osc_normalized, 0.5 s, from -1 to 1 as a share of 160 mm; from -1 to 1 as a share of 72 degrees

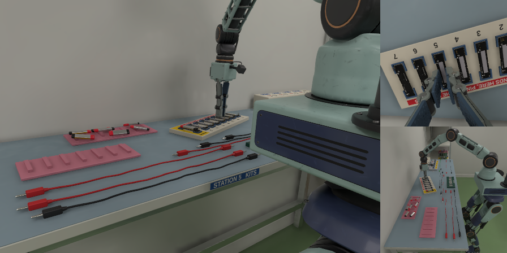R 602 -243 45, 0 1 -100, -32 95 1, 11. Base. Camera -188 500 284, 77 -58 -27, -60 -80 4

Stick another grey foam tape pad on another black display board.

[-0.001, 0.000, -0.025, 0.000, 0.000, 0.000, 1.00, 0.000, 0.000, 0.000]
